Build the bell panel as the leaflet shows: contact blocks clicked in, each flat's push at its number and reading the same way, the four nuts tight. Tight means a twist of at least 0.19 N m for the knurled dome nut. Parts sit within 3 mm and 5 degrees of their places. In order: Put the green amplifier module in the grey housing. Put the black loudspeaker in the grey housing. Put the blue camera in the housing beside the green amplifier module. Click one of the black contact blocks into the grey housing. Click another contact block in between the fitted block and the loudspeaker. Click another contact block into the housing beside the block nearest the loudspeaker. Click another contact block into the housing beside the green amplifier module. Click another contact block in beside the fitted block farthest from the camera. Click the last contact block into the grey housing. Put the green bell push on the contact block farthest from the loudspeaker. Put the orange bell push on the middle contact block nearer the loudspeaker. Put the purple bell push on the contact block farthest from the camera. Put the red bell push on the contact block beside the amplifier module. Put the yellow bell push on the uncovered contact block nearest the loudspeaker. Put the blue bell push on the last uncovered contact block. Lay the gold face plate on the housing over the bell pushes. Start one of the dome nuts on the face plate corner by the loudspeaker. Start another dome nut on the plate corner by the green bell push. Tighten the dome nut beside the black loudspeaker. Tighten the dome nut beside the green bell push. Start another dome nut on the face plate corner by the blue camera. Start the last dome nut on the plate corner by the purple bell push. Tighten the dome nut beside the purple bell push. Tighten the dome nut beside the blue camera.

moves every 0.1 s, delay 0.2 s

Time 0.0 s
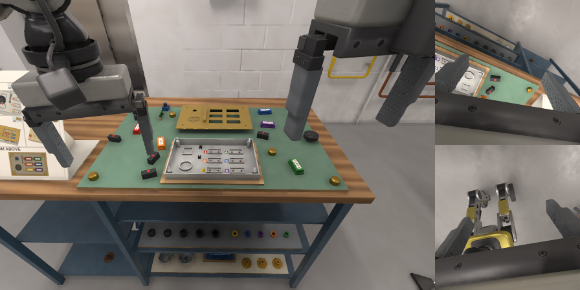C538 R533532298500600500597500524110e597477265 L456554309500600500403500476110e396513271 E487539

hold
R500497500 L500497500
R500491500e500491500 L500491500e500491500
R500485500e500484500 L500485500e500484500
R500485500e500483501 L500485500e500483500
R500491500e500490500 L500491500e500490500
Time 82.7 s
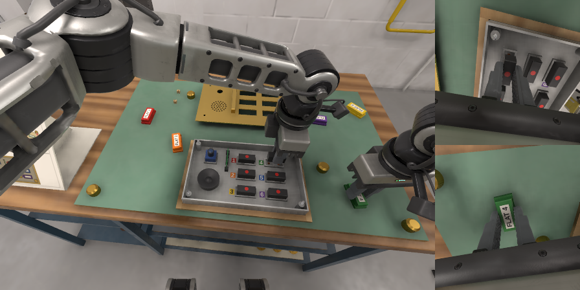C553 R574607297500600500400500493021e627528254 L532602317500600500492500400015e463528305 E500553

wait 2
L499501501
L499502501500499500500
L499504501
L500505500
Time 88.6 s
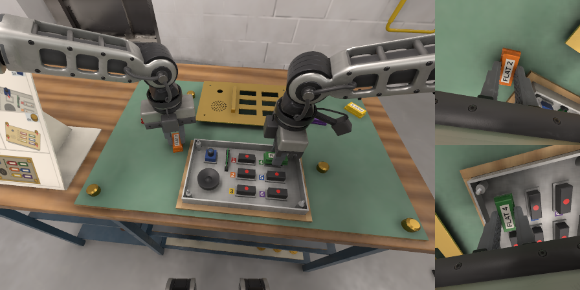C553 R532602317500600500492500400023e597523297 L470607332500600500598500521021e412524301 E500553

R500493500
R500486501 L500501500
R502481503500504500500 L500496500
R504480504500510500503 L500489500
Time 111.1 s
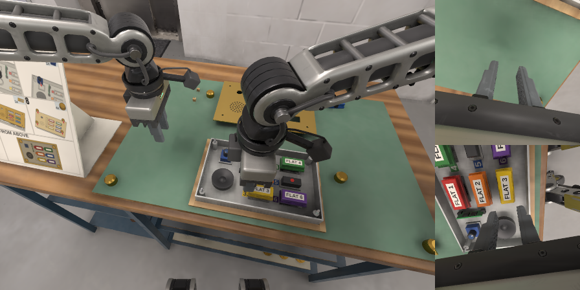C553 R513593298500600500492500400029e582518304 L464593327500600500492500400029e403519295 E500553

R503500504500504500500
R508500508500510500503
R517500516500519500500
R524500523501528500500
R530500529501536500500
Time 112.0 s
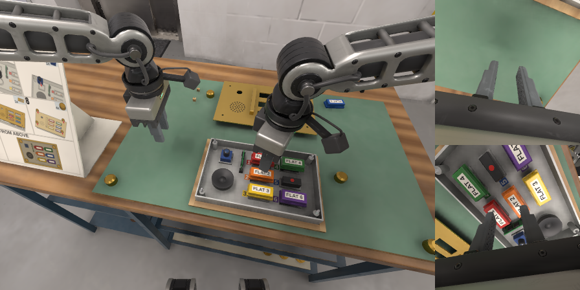C553 R527593311500600500440500420037e595519297 L464593327500600500492500400029e403519295 E500553

R536500536500543500500
R537500536500543500500
R537500535500543499500
R537500535500543499500e503499497
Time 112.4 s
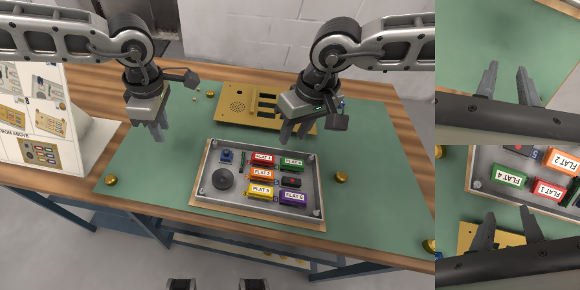C553 R542593327500600500404499472037e602520292 L464593327500600500492500400029e403519295 E500553

R536500536501543500500
R536499536501543500500
R536500535500543499500
R536500535500543499500
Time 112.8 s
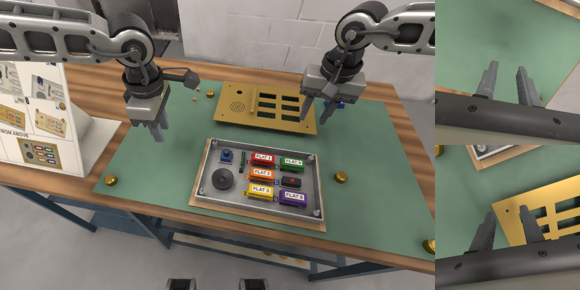C553 R558593342500600500407500536037e604521290 L464593327500600500492500400029e403519295 E500553

R536500536501542500500
R536500535501542500500
R535502533500540499500
R528507528500534499500
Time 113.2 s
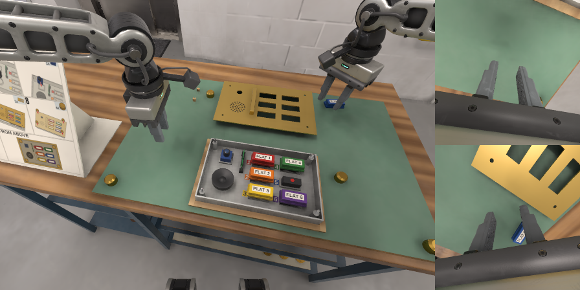C553 R573593358500600500446500584037e601523293 L464593327500600500492500400029e403519295 E500553

R521513522501526500500
R513514514501516500500
R507511507500507500500
R502506503500502499500
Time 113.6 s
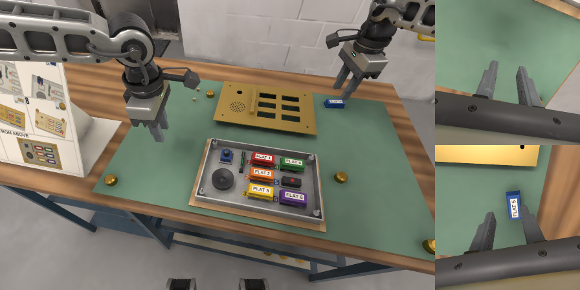C553 R585596370500600500494500600037e592528299 L464593327500600500492500400029e403519295 E500553

hold
hold
R500500500
R500501500
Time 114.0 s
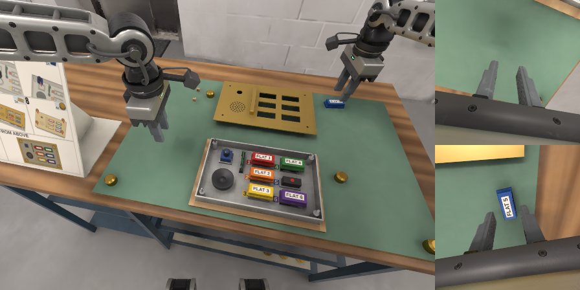C553 R587599372500600500501500600037e589530301 L464593327500600500492500400029e403519295 E500553

R500505500
R500510500
R500514500
R500516500
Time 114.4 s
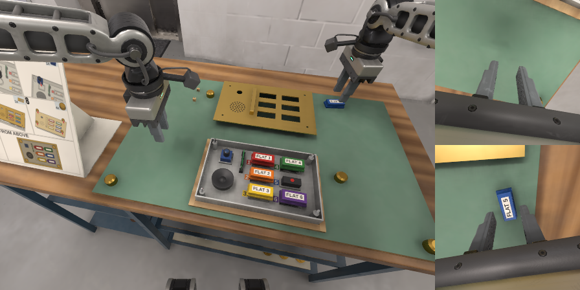C553 R587601372500600500501500600037e589531301 L464593327500600500492500400029e403519295 E500553

R500514500
R500510500
R500505500
R500502500
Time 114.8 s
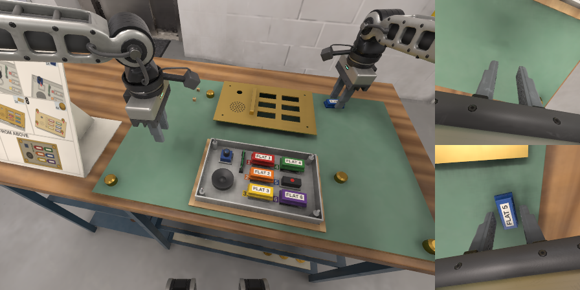C553 R587607372500600500501500600037e587534302 L464593327500600500492500400029e403519295 E500553

hold
R500500500500500500463
hold
hold
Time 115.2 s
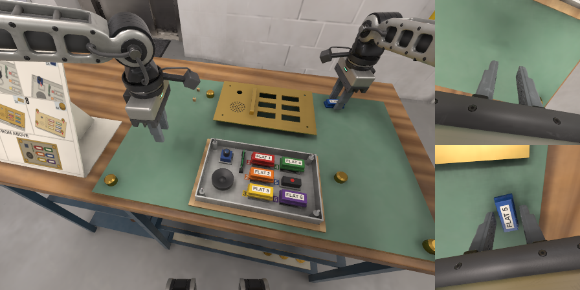C553 R587608372500600500501500600037e587535302 L464593327500600500492500400029e403519295 E500553

hold
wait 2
R500494500
R500485500
R499474498500498500500
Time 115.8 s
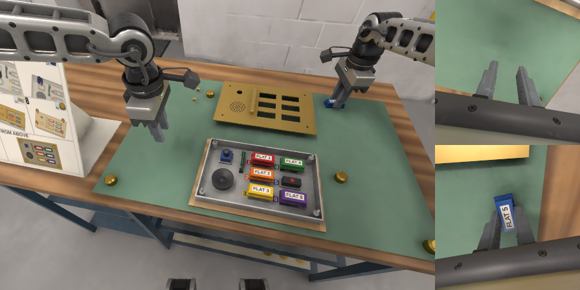C553 R587607372500600500501500600021e587535302 L464593327500600500492500400029e403519295 E500553

R497468495500494500500
R492472488500486500500
R487482481500477500500e522480485
R481492474500467501500
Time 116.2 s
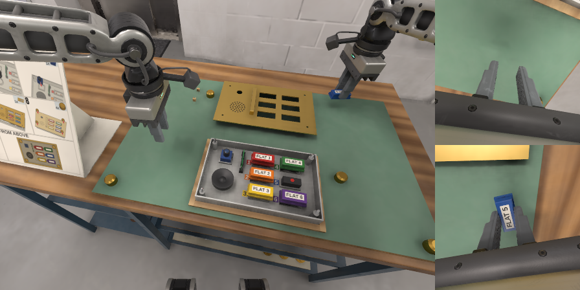C553 R586596370500600500495500600021e591529300 L464593327500600500492500400029e403519295 E500553

R477497469499460501500
R475499465499457500500
R474500465500456500500
R474500465500455500500
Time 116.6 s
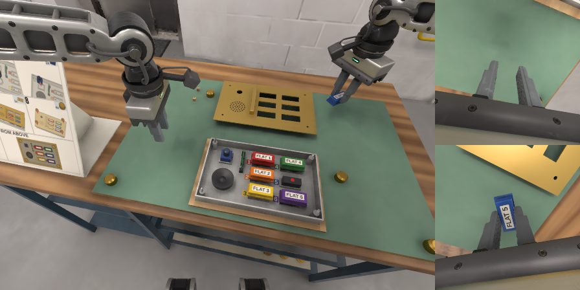C553 R578593359500600500447500585021e601522293 L464593327500600500492500400029e402519295 E500553

R474500465499455500500
R474500465499456500500
R474500465499456500500e507497492
R474500465499456500500e506496493
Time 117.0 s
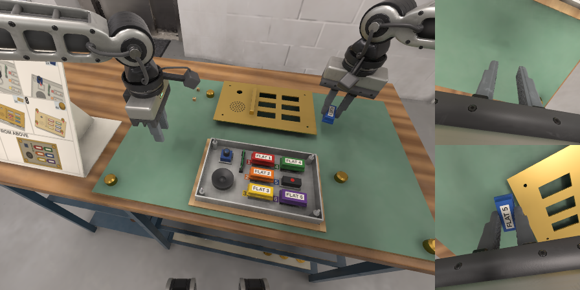C553 R567593343501600500406500534021e608521287 L464593327500600500492500400029e403519295 E500553

R474500465500456501500e504498495
R475501465499456501500e502499497
R475500465499456500500e501499499
R475500465500456500500e499500501
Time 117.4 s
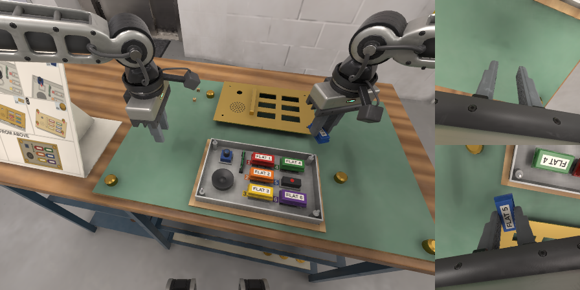C553 R556593328500600501405500469021e610521284 L464594327500600500492500400029e403520295 E500553

R475500465500456500500e496499504
R476501466499458500500e493498507
R478502470499461500500
R482508476500470500500
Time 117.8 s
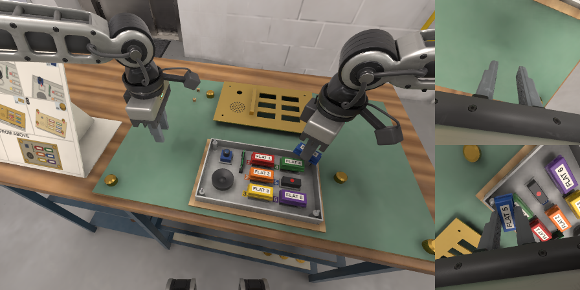C553 R546593313500600500443501418021e610520284 L464594327500600500492500400029e403519295 E500553

R488514483500479501500
R494515490499488501500
R497511497
R499506500500499500500
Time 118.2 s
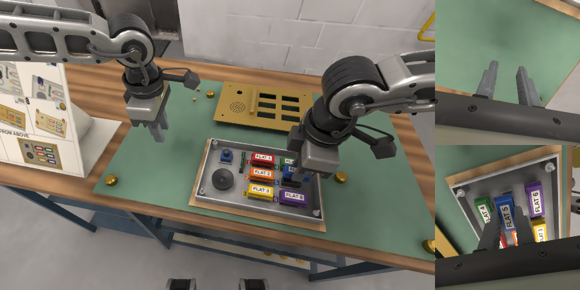C553 R539597304500600500480500402021e607521288 L464594327500600500492500400029e403520295 E500553

R500502500
hold
hold
R500502500
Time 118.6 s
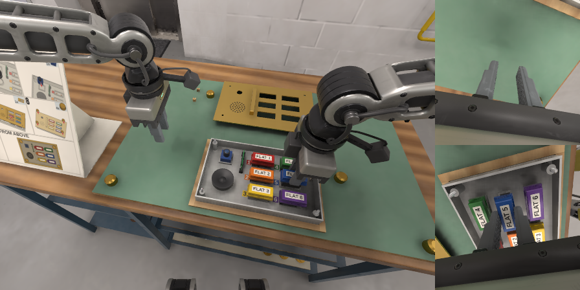C553 R539599303500600500483500402021e606523288 L464594327500600500492500400029e403520295 E500553

R501503500
R501504500
R500505500
R500506500
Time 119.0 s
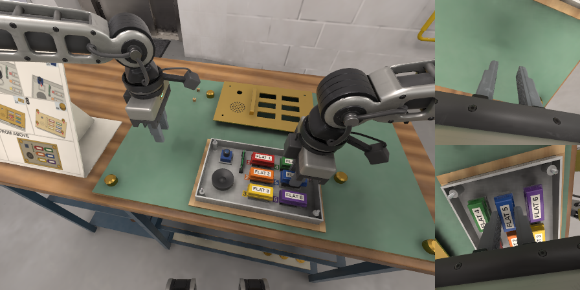C553 R539600303500600500483500402021e606523288 L464594327500600500492500400029e403520295 E500553

R500505500
R500504500
R500503500
hold
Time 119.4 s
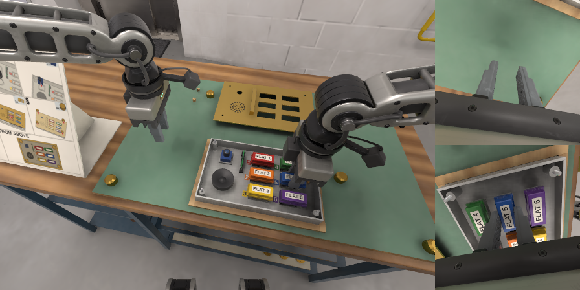C553 R539602303500600500482500402021e606524289 L464594327500600500492500400029e403520295 E500553

hold
R500500500
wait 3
R500500500500500500510
R500499500500500500508 L499500500500499500500
R500494500 L496500497500496500500
R500488501500501500500 L491500493500490500504
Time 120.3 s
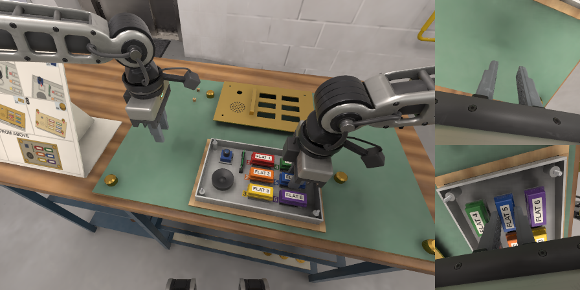C553 R539603303500600500482500402029e606525289 L464594327500600500492500400029e403520295 E500553

R498482506500504500500 L483500487500480500500
R497480513500509500500 L475500481500471500503
R494486526500518500500 L468500475500463500500
R491494538500527500500 L465500472500458500504
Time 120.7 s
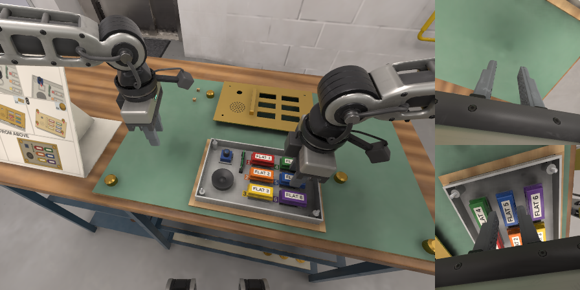C553 R539598304500600500480500402029e606523288 L460594324500600500508500400033e398519292 E500553

R488499550500535499500 L463501472500457500500e468501465
R486500558500540500500e470499523 L464502472500458500500e470502463
R485500561500543500500 L470507476500464500500
R486500562501544500500 L477513481499472500500
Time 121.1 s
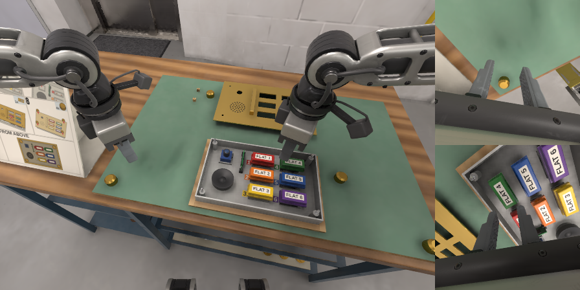C553 R535594319500600500446500416029e600521294 L446594312500600500561500421040e385520279 E500553

R486500562501543500500 L485514488499483500500
R486500561501542500500 L493511495500492500500
R487502555501539500500 L498507498500497500500
R489505547501533500500 L499503499
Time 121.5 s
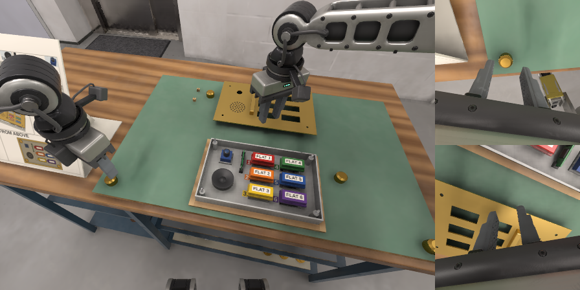C553 R528594345500600499406500465029e585523303 L436598304500600500588500453040e377523267 E500553

R493506533501523500500
R496505520501514500500
R499503510
R500501504501502500500
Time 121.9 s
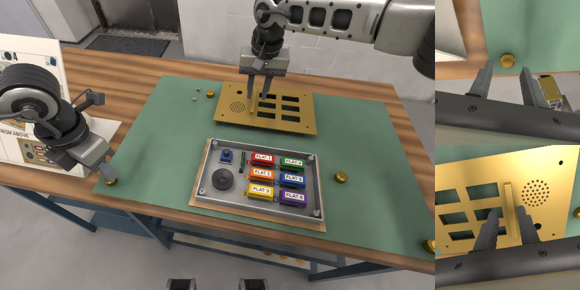C553 R523596365500600499401500512029e567527309 L435600303500600500590500456040e377524266 E500553

hold
hold
R500504500 L500505500
R500508499 L500510500
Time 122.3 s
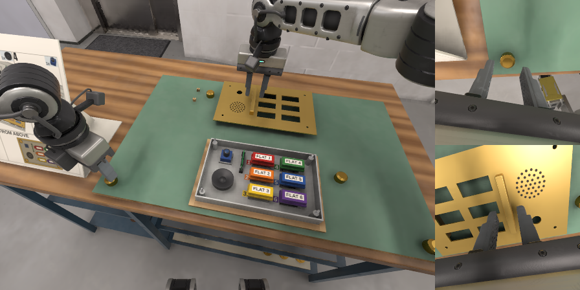C553 R523596367499600500402499518029e564528309 L435600304500600500590500456040e377524267 E500553

R499511499500499499500 L500515500
R500512500 L501516500
R500510500500500500500 L500514500
R500508500 L500511500
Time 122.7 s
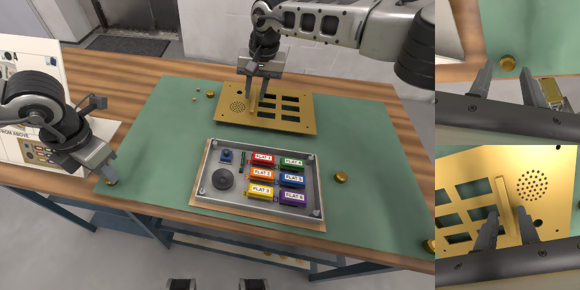C553 R523599367500600500402500518029e564530309 L435603303500600500590500455040e377525268 E500553

L500506500
hold
hold
R500500500500500500471 L500500500500500500460
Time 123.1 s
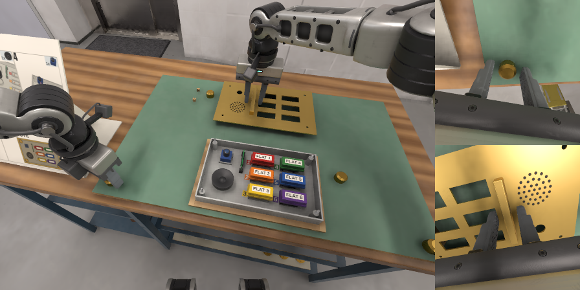C553 R523603367500600500402500518029e563532309 L435608304500600500590500455040e378527269 E500553

hold
hold
hold
hold
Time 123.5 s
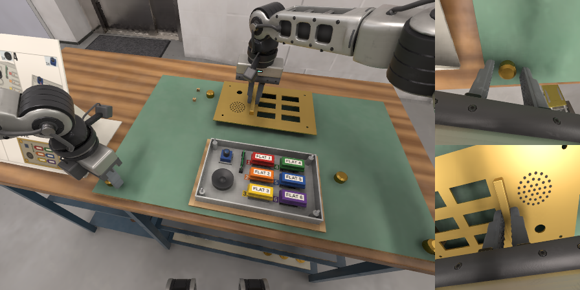C553 R523603367500600500402500518011e563532309 L435608304500600500590500456040e378527269 E500553

hold
hold
hold
hold
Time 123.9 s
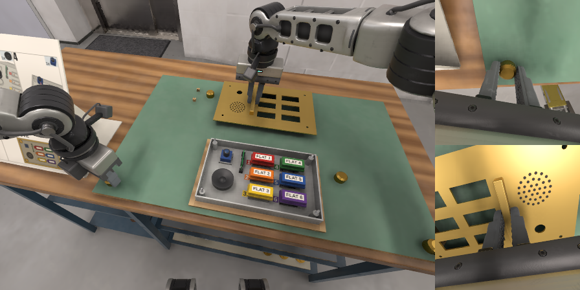C553 R523603367500600500402500518012e563532309 L435608304500600500590500455024e378527269 E500553

hold
R500495500
R500489500
R500480499
R499475496
R498476489
R496484479
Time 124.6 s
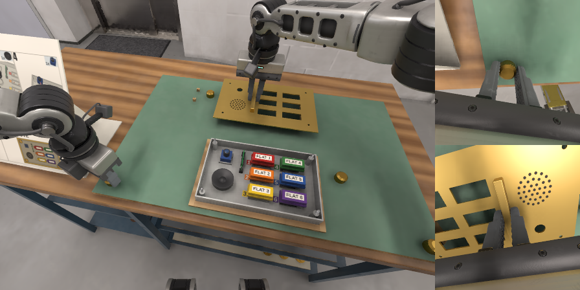C553 R523599366500600500402500518012e564529309 L435608303500600500590500455024e378527269 E500553

R494492469
R492497461e521487494
R492499456
R491498455
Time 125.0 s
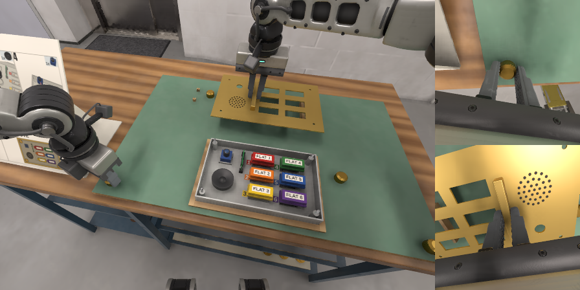C553 R521592358500600501402500518012e571524308 L435608304500600500590500456024e378527269 E500553

R491499455
R491499455
R491499455
R491499455
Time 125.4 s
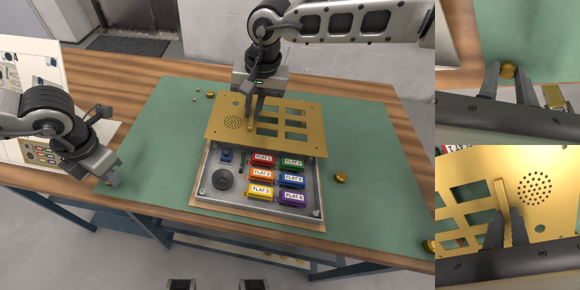C553 R518592340500600501402500518012e579520305 L435608304500600500590500456024e378527269 E500553

R491499456
R492500458
R493501465e498494500
R494503473
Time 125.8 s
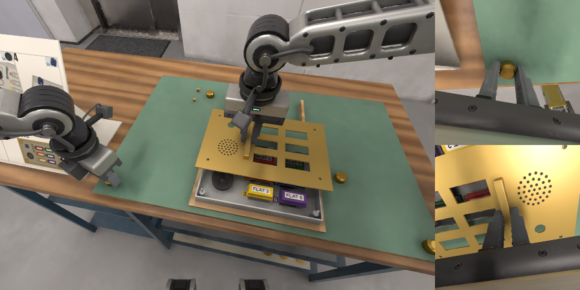C553 R514592320500600501402500518012e582518304 L435608304500600500590500455024e378527269 E500553

R496505484
R498506492
hold
hold
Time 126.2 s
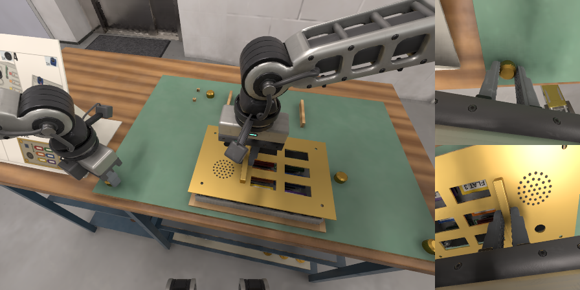C553 R512593309500600500402500518012e581517304 L435608304500600500590500455024e378527269 E500553

R500499500
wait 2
R500500500
R500502500
R500504500
R500504500
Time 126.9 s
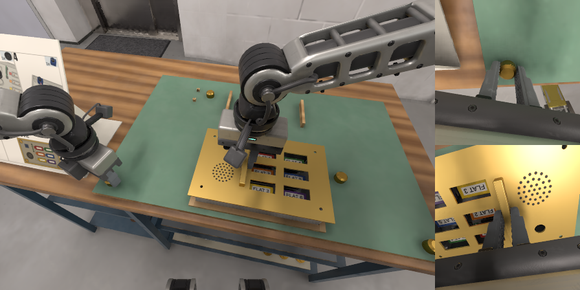C553 R512595308500600500402500518012e581518304 L435608304500600500590500455024e378527269 E500553

R500505500
R500506500
R500506500
R500505500
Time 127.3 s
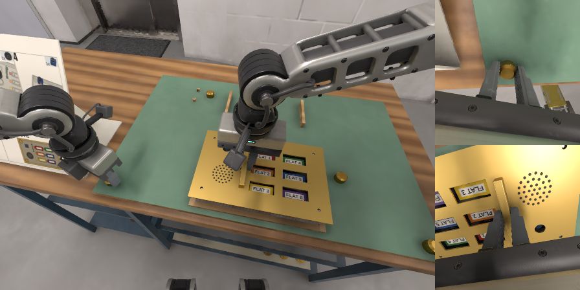C553 R512597308500600500402500518012e581519304 L435608304500600500590500455024e378527269 E500553

R500504500
R500504500
hold
hold
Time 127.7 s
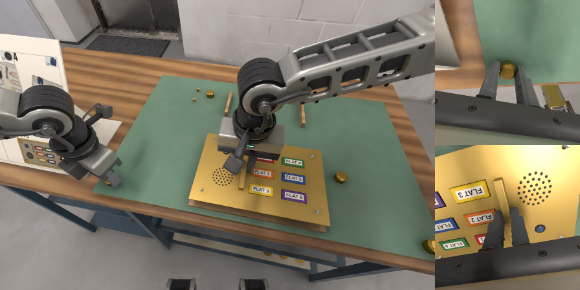C553 R512600308500600500402500518012e580521305 L435608304500600500590500455024e378527269 E500553

R500499500
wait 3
R500500500500500500510
R500500500500500500507
hold
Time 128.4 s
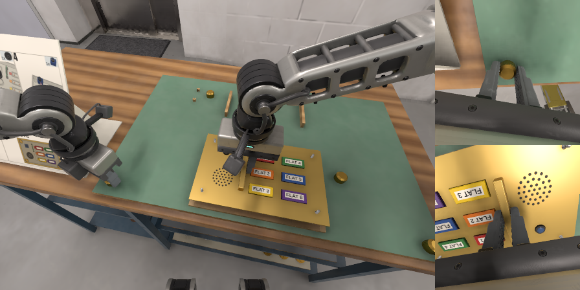C553 R512600308500600500402500518012e580521305 L435608304500600500590500455024e378527269 E500553

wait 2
R500496500 L500495500
R501491499 L500488499
R505485499500497500503 L502477499500499500500
R510481499500492500508 L505467499500497500500
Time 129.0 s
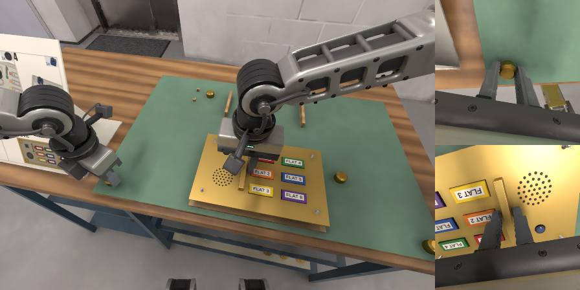C553 R512600308500600500402500518019e580521305 L435608304500600500590500455024e378527269 E500553

R521485500500484500500 L514467498500490500500
R532493500500476500505 L525474496500482501500
R542499500500468500500 L539484494499473501500e521488532
R549500499500462500505 L550493492500466500500e532490542
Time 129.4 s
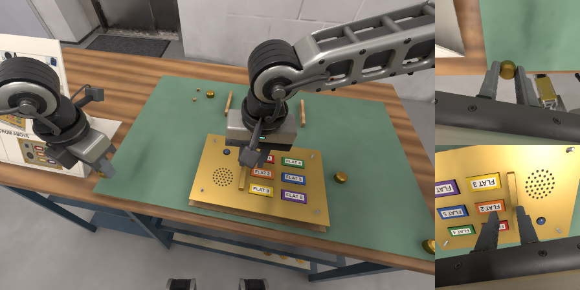C553 R517593308500600500400500505027e586517302 L438596303501600500592499462024e378523268 E500553

R553500498500459500500 L557499490500461500500e541494547
R554500499500458500504 L560500489500459499500e548497546
R554501499500458499500 L559500489500458499500e552499541
R553500499500458499500 L557500490500459499500e555500535
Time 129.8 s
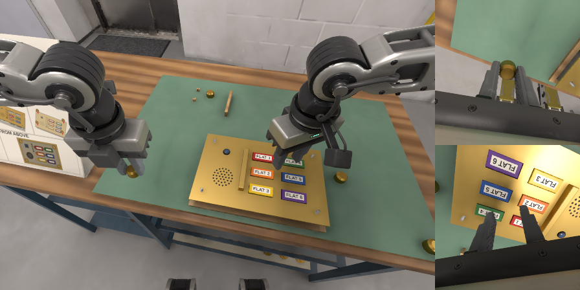C553 R537592308499600500411500455037e604518290 L458592300499600500600501507024e390519285 E500553

R549501499500461499500 L550502491500465499500
R544503499500465499500 L540505493500472499500
R534509499500473500500 L525508496500481499500
R523515500500481500500 L513509498500490500500
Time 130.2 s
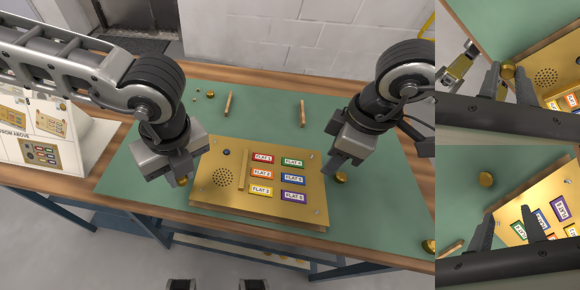C553 R559593308500600500452500412041e619521272 L482592296500600500580500560024e412519300 E500553

R512516500500490499500 L505506499500496500500
R504512500500496499500
R500506500
R500502500
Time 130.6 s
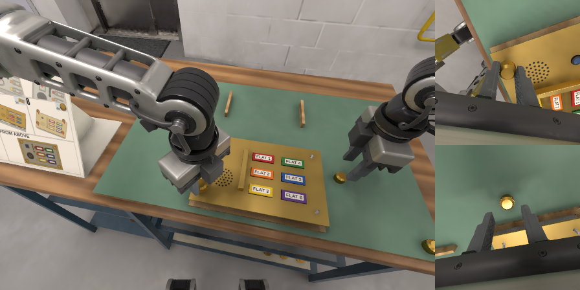C553 R570598308500600500480500402041e623524263 L489595295500600500567500574024e420522304 E500553

hold
hold
R500505500 L500502500
R500510500 L500503500
R500515500 L500504500
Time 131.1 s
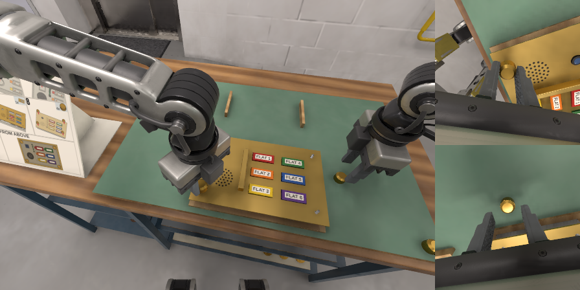C553 R570600308500600500480500402041e623524264 L489595295500600500567500574024e420522304 E500553

R500516500 L500505500
R500514500 L500506500
R500511500500500500460 L500506500
R500506500 L500506500
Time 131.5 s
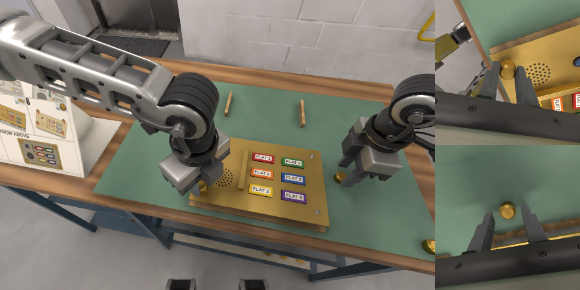C553 R570605308500600500480500402041e623526265 L489597295500600500567500574024e420523304 E500553

L500505500
hold
hold
hold
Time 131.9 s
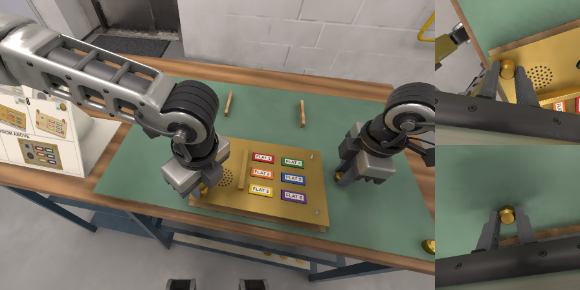C553 R570608308500600500480500402024e622527266 L489599295500600500567500574024e421525304 E500553

hold
R500494500
R499486500
R499474501500499500500e503491493
R499466501500496500500e502489493
R497468502500488500500e501490496
